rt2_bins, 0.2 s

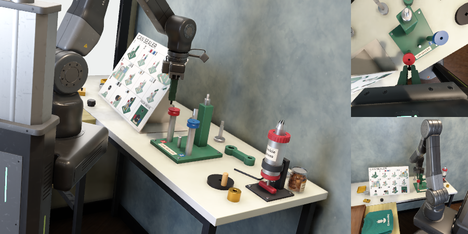R 344 -275 173, -1 -1 -100, -96 -27 1, 8. Base. Camera -1194 -546 642, 93 15 -33, 21 -97 14

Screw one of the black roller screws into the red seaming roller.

0 128 128 128 128 127 128 255 128 128 128
